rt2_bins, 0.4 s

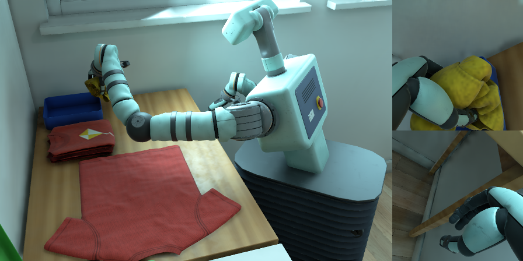R 423 -152 673, -11 0 -99, 93 35 -10, 19, tips 13 24 105, 18 56 105, 4 55 105. L 748 196 900, 8 -3 -100, -96 28 -9, 21, tips 13 -17 105, 18 -52 105, 4 -51 105. Base. Camera -192 1156 1536, 41 -74 -53, -88 -48 0

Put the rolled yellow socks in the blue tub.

0 128 128 128 128 128 128 194 128 128 128 128 128 128 128 128 128 164 143 111 127 127 133 192 128 128 128 128 128 128 128 128 128 128 128 128
